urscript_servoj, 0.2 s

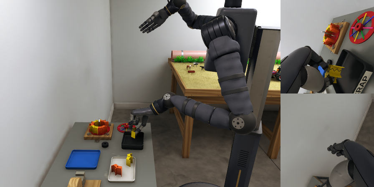R joints 86 46 -61 133 -122 89 -26, 501 -79 1360, 43 77 -47, 68 -62 -38, 96, tips 15 -12 123, 21 106 124, 4 106 125, -13 107 122, -28 104 102. L joints -29 19 -8 124 -31 -55 25, 372 318 920, 18 46 -87, -98 0 -21, 1, tips 15 -35 124, 16 -57 125, 7 -45 63, -10 -43 56, -22 -42 51. Torso joints 868. Camera -30 1127 1468, 39 -84 -37, -91 -42 2
servoj([1.5081, 0.8100, -1.0597, 2.3131, -2.1275, 1.5515, -0.4615]) # right
rq_move(0) # right
set_thumb([0.015, -0.012, 0.123]) # right
set_index([0.021, 0.106, 0.124]) # right
set_middle([0.004, 0.106, 0.125]) # right
set_ring([-0.013, 0.107, 0.122]) # right
set_little([-0.028, 0.104, 0.102]) # right
servoj([-0.5078, 0.3326, -0.1429, 2.1645, -0.5492, -0.9557, 0.4300]) # left
rq_move(253) # left
set_thumb([0.015, -0.035, 0.124]) # left
set_index([0.016, -0.057, 0.125]) # left
set_middle([0.007, -0.045, 0.063]) # left
set_ring([-0.010, -0.043, 0.056]) # left
set_little([-0.022, -0.042, 0.051]) # left
set_torso([0.868])

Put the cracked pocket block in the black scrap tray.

servoj([-0.4799, 0.3313, -0.1480, 2.1053, -0.5210, -0.9456, 0.4268]) # left
rq_move(255) # left
set_thumb([0.016, -0.046, 0.120]) # left
set_index([0.018, -0.045, 0.121]) # left
set_middle([0.007, -0.044, 0.063]) # left
set_ring([-0.010, -0.042, 0.056]) # left
set_little([-0.021, -0.041, 0.051]) # left
